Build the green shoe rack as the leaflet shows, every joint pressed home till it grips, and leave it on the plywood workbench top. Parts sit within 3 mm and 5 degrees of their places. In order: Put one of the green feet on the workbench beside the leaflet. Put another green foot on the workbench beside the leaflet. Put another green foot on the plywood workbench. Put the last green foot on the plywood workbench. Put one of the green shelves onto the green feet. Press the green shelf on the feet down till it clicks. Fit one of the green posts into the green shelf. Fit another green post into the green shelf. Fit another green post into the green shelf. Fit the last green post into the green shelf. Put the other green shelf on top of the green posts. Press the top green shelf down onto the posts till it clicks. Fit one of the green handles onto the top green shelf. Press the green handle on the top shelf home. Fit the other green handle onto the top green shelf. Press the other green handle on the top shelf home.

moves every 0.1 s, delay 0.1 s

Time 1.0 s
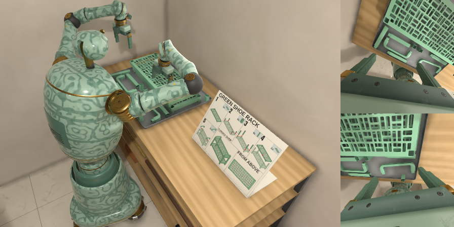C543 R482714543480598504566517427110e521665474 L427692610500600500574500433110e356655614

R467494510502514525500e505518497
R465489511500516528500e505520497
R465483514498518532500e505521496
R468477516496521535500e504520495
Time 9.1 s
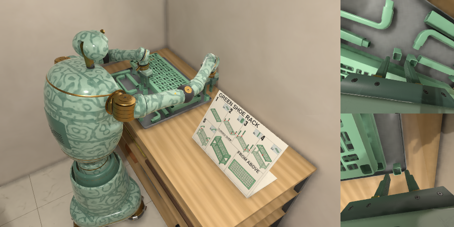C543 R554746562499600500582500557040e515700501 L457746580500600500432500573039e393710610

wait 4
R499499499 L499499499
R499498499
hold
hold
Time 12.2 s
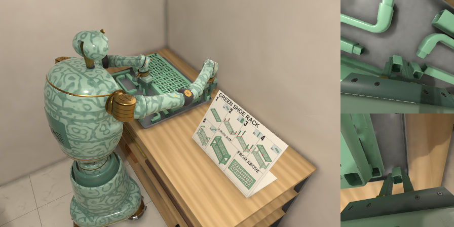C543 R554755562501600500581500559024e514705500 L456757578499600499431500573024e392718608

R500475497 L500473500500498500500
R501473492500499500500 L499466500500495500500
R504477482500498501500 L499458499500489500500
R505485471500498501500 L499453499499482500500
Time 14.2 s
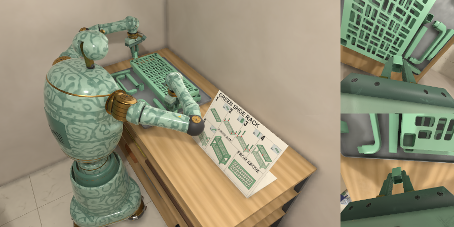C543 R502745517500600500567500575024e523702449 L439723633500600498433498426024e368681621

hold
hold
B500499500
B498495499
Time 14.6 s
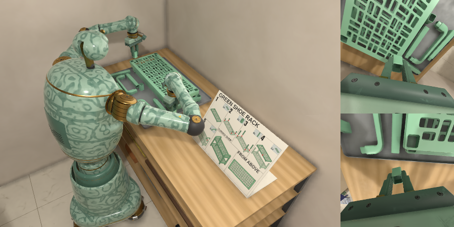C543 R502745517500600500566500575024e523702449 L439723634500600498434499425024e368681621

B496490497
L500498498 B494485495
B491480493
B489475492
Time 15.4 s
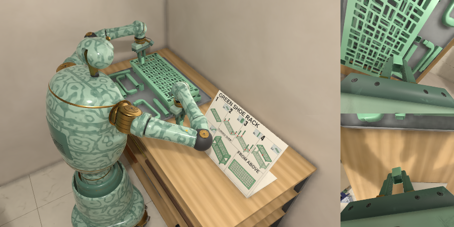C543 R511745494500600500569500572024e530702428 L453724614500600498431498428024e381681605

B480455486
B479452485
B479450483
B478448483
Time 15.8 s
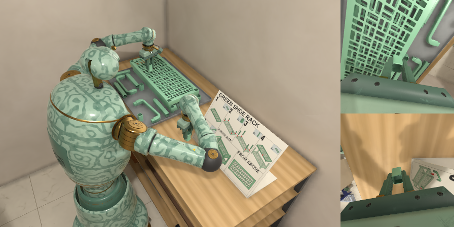C543 R520745469500600500573500569024e536702403 L468723591500600498428499431024e394681586

B477447483
B477446482
B477446482
B477446483
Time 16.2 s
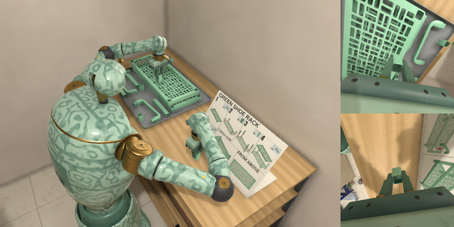C543 R530745439500600500576500565024e542702372 L484723563500600498424499435024e410680563

B477447483
B478448483
B479450483
B479452484
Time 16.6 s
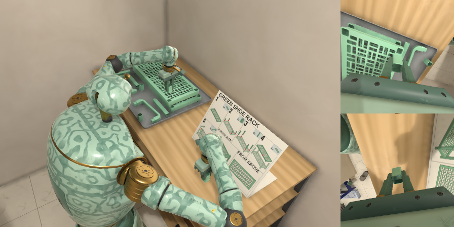C543 R538745409500600500579500561024e546702342 L498723535500600498421499439024e425681539

B480455485
B482459487
B484462488
B486466489
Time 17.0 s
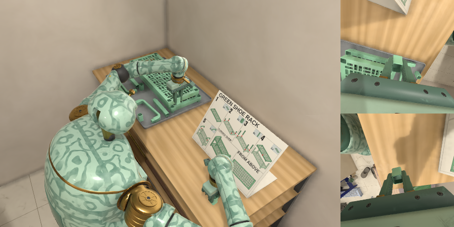C543 R543745384500600500582500557024e548702315 L509723512499600498419499442024e436680518

B488470490
B490475491
B491480493
B493485495
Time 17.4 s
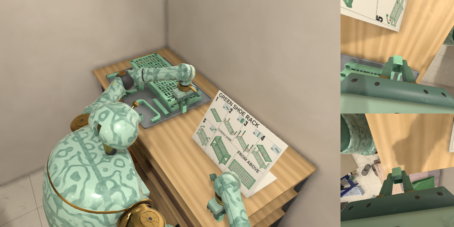C543 R546745367500600500584500555024e549702297 L516723496499600498417499444024e443680503

B496490497
hold
hold
hold
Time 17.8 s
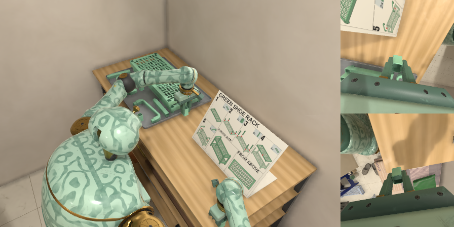C543 R547745363500600500584500554024e549702291 L517723492499600498416499445024e445680498

hold
hold
hold
hold
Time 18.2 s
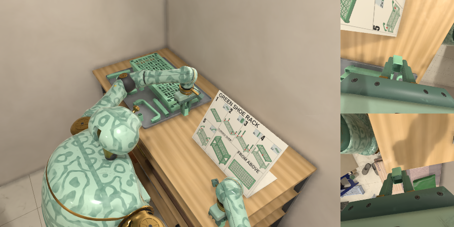C543 R547745363500600500584500554024e549702291 L517723492499600498416499445024e445681498

R505500503 L500507499
R512501507 L500517499
R521503514 L500532499
R530505520 L500544499
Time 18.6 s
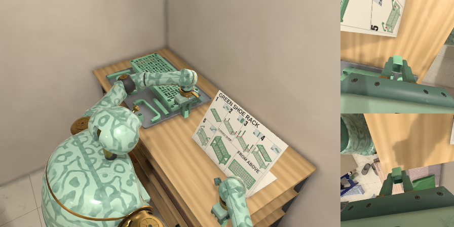C543 R550745365500600500584500554024e550703293 L517729492499600498416499445024e445683498

R537506524 L500549499500501500500
R541506526500501499500 L500547498
R542506527 L500536498
R542506527 L500523499501500500500
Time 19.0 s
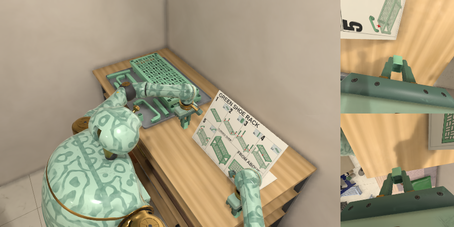C543 R566748375499600499584501554024e553706304 L517749491499600498416498446024e445694499

R539506525 L500510499
R535505522e502509531
R526503516e500508524 L499499500
R516502510
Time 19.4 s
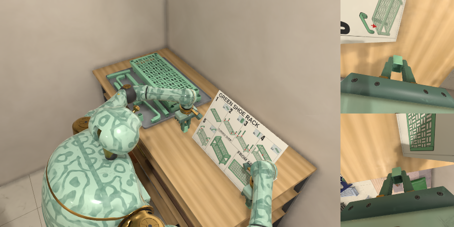C543 R582751385499600499584501554024e556709318 L517753491499600499416498446024e445698498

R507501505
hold
hold
hold
hold
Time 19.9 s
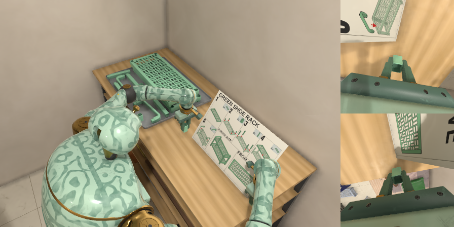C543 R585751387500600500584500554024e555710323 L517753491499600499416498446024e445698498

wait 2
R500502499500501500500 L500503500
R500505499 L500506500500501499500
R500508499 L500509499501501499500
R500509499 L499511499
R500509499 L500510499
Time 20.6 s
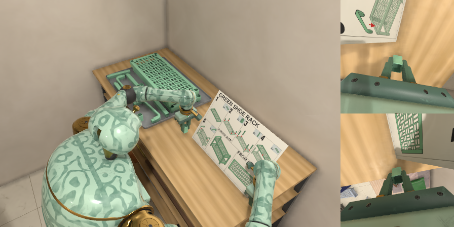C543 R585753387500600499585500553024e555711322 L518756491500600499416499446024e445699498

R499509500 L500509500
R499506500 L500506500
R500503499501500500500 L499504500
R500501499
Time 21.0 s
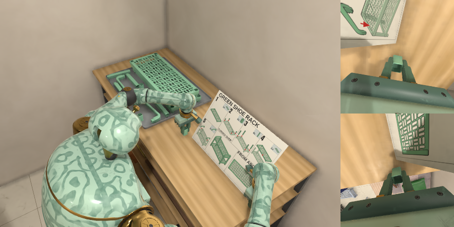C543 R585757387500600499585500553024e554713322 L518760491500600499416499446024e445701498

hold
L500502500500500500500
hold
L500500500
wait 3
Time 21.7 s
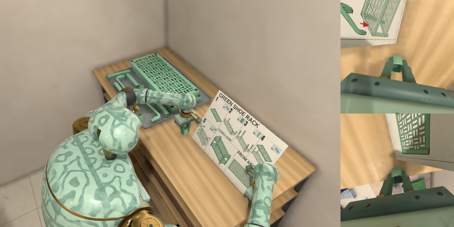C543 R585757387500600500585500553024e554714322 L518760491500600499416500447024e445701498

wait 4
R499501500500500500512 L500500500500500500512
hold
hold
R500497500 L499498499
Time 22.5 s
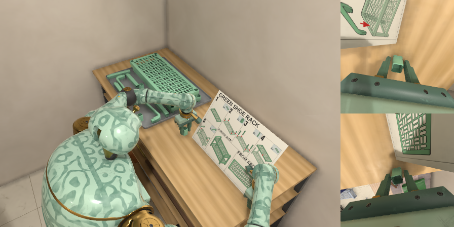C543 R585758387500600500585500553036e554714322 L518760491500600499416500447036e445701498

R500495500 L499497499
R500491500 L499493500
R499487500 L499488500
R499481500499500500500 L499483500501500500500
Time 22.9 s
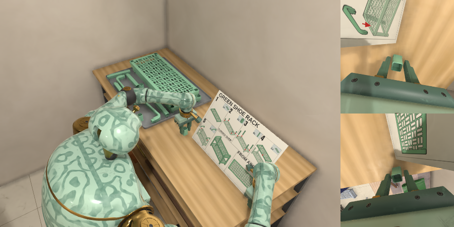C543 R585755387500600500585500553036e555713322 L518758491500600499416500446036e445701498

R499476500 L499479499
R495475503 L499476499500502500500
R487477508500501500500 L498476498500506500500
R476483516500503500500 L497481498500513500500
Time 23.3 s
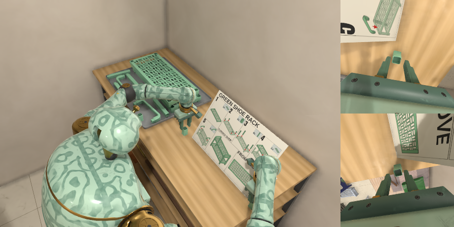C543 R584746388500600499585500553036e556707323 L517749491500600500414500448036e444696499

R464492523500504501504 L495489497500521500494
R456499528500504501500 L494496496500527500500
R453501530500505500500 L493500495500530501500
R452502531500505500500e498500526 L493501495500531501500
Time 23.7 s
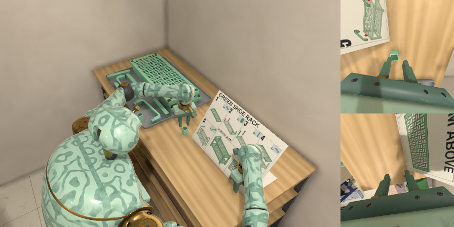C543 R568743398500600499588500548040e557703327 L515745490500600500402500479030e443695499

R452502531500505501500e497501529 L493501495500531500500
R451503531500505501500 L493501495500531500500
R451503531501505500500 L492502495500531500500
R452502531501505500500 L492501496500531500500
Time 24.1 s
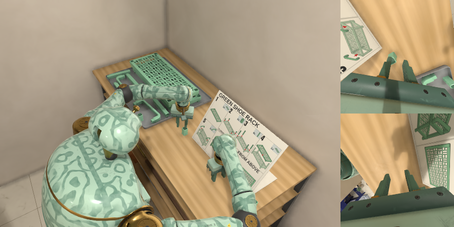C543 R547744412500600499591500540040e556702340 L512746487500600500403500526030e441698500

R452502531500505501500 L493501496500531500500
R454502530500505501500e486499538 L493501495500531500500
R457502528501505500500e484501535 L493501494500531500500
R465502522501504500500e486500528 L493501495501530501500
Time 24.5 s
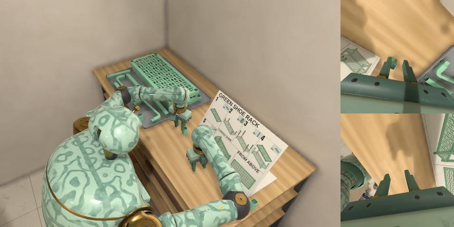C543 R527745425500600499594501533040e551700356 L509746486500600500425500566030e439701500

R475501515e490499520 L494501496501528501500
R487500508e494501511 L495501496500522500500
R495499503 L496500497499515500500
L497500499500508500500
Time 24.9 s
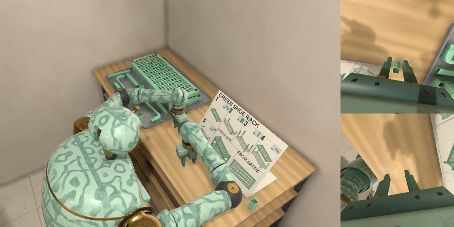C543 R518746431500600499595500531040e547700365 L507747484500600500455500589030e437704500

R500500499500501500500
hold
R500500500500500500500 L500499499
hold
hold
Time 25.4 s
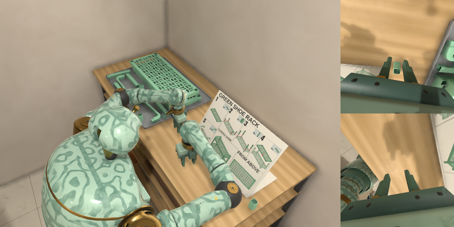C543 R518746431500600499595500530040e546700365 L507747484500600500459500591030e437704500

B500504502
B501514507
B501527513
B501539519
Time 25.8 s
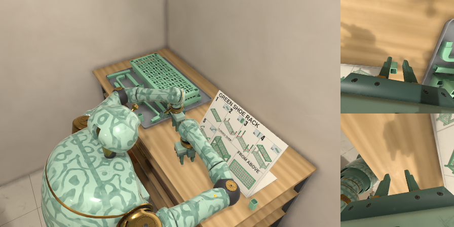C543 R516746435500600500595500532040e545700368 L503747488500600501457499590030e434704503

R498499501 B502548523
B502552525
B502552525
B501547523
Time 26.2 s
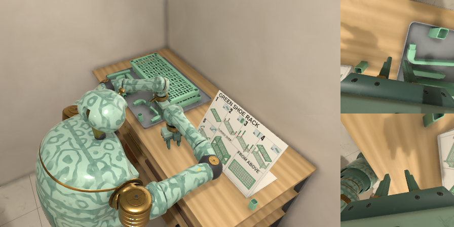C543 R499746460500600499592500538040e534700393 L483747511500600500451500587030e415704519

L500499499 B501539519
B501528513
B501514506
B501510505
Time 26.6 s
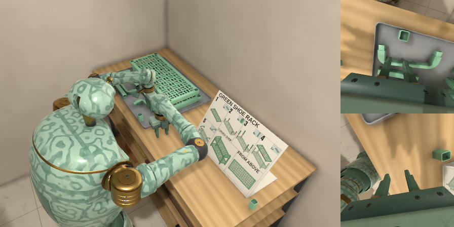C543 R486746476500600499590500543040e524700413 L468747527500600500447500585030e397704533

B503518509
B506532515
B508545521
B509552524
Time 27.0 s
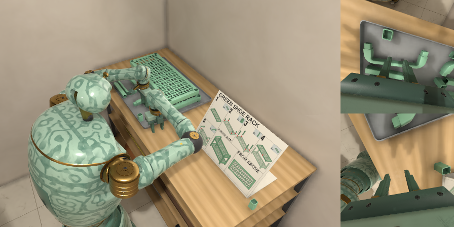C543 R478746487500600500589500546040e519700424 L458747537500600501444499583030e389704540

B509554525
B508551524
B507544521
B506533516
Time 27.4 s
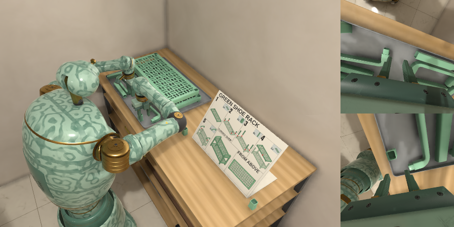C543 R459746512500600499585500552040e504700451 L436747561500600500438500579030e366704558

B503518509
hold
hold
hold
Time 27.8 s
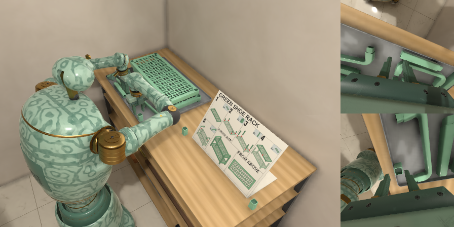C543 R453746519500600499584500554040e497700462 L429747567500600500436500577030e357705565

hold
hold
hold
R501499500 L503499503
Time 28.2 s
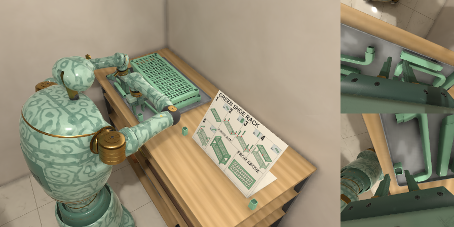C543 R453746519500600499584500554040e498700462 L429747567500600500436500577030e357704565

R501498500 L508499509
R501498500501500500500 L515499516
L521498522
L526498529
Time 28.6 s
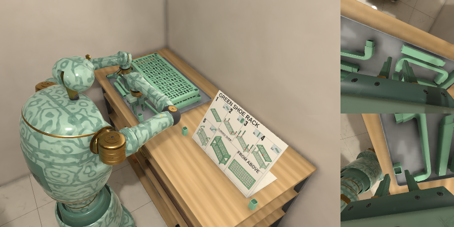C543 R454746519500600500584500554040e498700462 L433747572500600500436500577030e361705564

L530498532
L529498531
L525498526
L517498519
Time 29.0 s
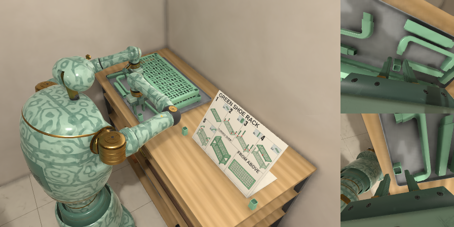C543 R454746519500600500584500554040e498700462 L445747585499600499437500577030e376704562

L510498512
L505498506
L502499502
hold
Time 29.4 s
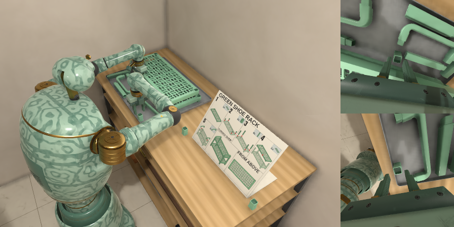C543 R454746519500600500584500554040e498700462 L449746589500600500437500577030e384702559

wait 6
L499499500
hold
hold
hold
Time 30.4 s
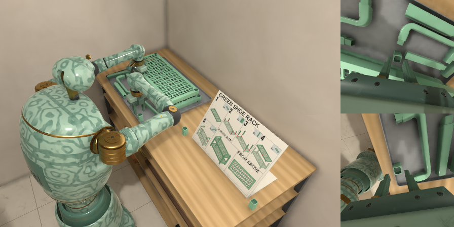C543 R454746519500600500584500554040e498700462 L449746590500600500437500577030e384702559

R500502500 L500503500499500500500
R500505500 L500506500
R500508500 L500510500499500500500
R499510500 L500513500499500500500
R499511500 L500514500
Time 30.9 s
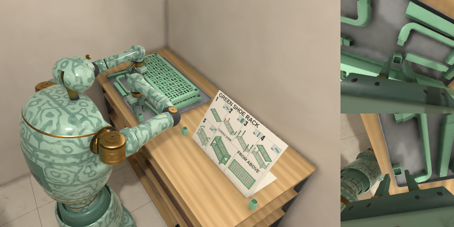C543 R454748519500600500584500554040e498702462 L449749590500600499437501577030e385703558

R499512499 L500514500
R500512499 L499514500
R500511500 L499513500
R500508500 L500510500
